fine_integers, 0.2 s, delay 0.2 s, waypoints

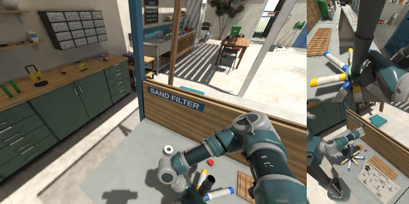R 274 -231 119, 15 -45 -88, -94 -34 1, 52, tips 15 11 125, 23 78 125, 6 78 125, -10 40 66, -22 39 59. Base. Camera 140 -16 768, 78 -11 -61, -14 -99 0
27364,-23068,11887,22885,-16075,5641,5234,1526,1080,12450,2328,7803,12537,637,7825,12502,-977,4034,6595,-2163,3943,5904,0,0,0

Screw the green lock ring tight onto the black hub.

27388,-23077,11916,19588,-19321,4850,4896,1510,1275,12447,2332,7482,12541,638,7434,12518,-979,4040,6566,-2143,3945,5873,-59,-81,-5
